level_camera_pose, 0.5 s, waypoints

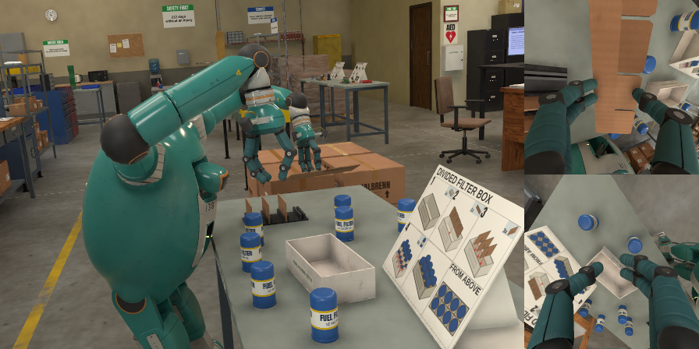R 5 257 1096, 10 99 -7, -89 12 44, 23, tips 0 -20 145, 12 19 146, -12 19 146. L 139 390 1698, 16 89 -42, 32 -45 -84, 49, tips 0 38 145, 12 -28 147, -12 -28 147. Base. Camera 576, -2 23 97, 100 7 0
R501564524510599493411512544023t500500500i500500500m500500500 L535598674516589458532455416049t500500500i500500500m500500500 B500500500

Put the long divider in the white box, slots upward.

L530592662488585449480448417034t500483497i500515496m500512497
